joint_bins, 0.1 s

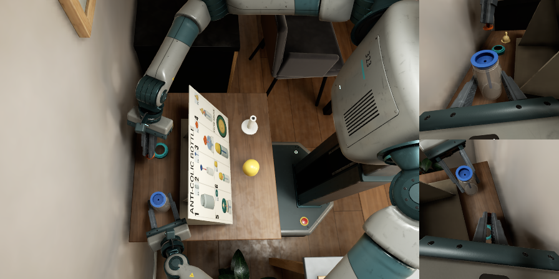R joints 72 21 -89 87 -106 59 -2, 671 28 151, 16 39 -91, 92 -38 0, 10. L joints 40 47 -69 81 -52 34 -85, 636 175 56, 30 -82 -50, -94 -34 0, 61. Torso joints 843. Base. Camera 501 321 1068, -4 -35 -94, -100 1 4

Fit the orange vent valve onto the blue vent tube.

129 119 128 121 134 130 115 14 128 128 128 128 128 128 128 109 128 128 128 128
